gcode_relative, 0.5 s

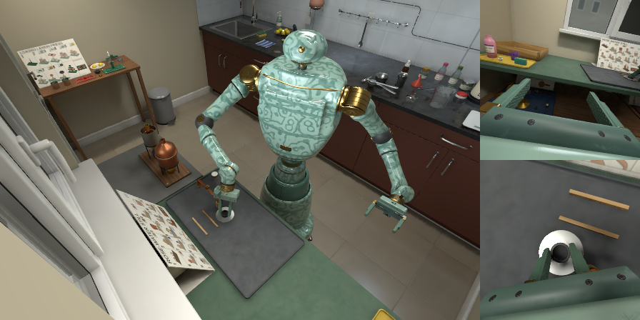R 529 -142 32, 45 10 -89, 21 -98 0, 36. L 290 498 85, 95 -31 -7, -31 -95 -5, 110. Base. Camera 1118 285 1058, -63 -36 -69, -48 88 -2

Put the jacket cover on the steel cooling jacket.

T1 G91 G1 X0.0 Y0.0 Z46.9 A0.0 B0.0 C0.0 S29.8
